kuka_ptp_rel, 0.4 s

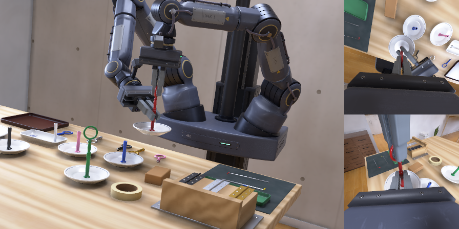R joints 13 34 8 110 82 38 37, 537 -74 934, 47 80 -38, 86 -50 1, 9. L joints -26 56 22 50 -33 90 -124, 535 -75 1003, 0 0 -100, 19 -98 0, 4. Torso joints 455. Camera 1753 424 1223, -92 -34 -21, -36 92 12

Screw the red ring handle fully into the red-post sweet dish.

R: GRIP(0.1)
L: PTP_REL {A1 1.41, A2 0.67, A3 3.86, A4 -0.12, A5 -3.04, A6 0.96, A7 -24.51}
L: GRIP(43.9)
